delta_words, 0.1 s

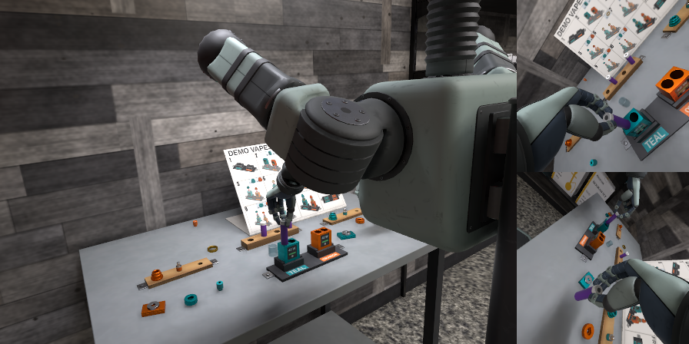R 313 337 942, 0 100 0, -96 0 -27, 12, tips 13 27 105, 20 51 105, 5 51 105, -8 36 47. L 43 318 768, 0 100 2, 52 2 -86, 10, tips 13 -28 104, 20 -50 105, 6 -52 104, -8 -36 47. Base. Camera 451, -2 24 97, 100 7 0

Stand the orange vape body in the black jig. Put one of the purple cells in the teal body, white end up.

R right 0 close 12t501509498i499496499m500496498r500500500 L down 2 close 10t502483493i498510496m499509496r500500500 B500500500
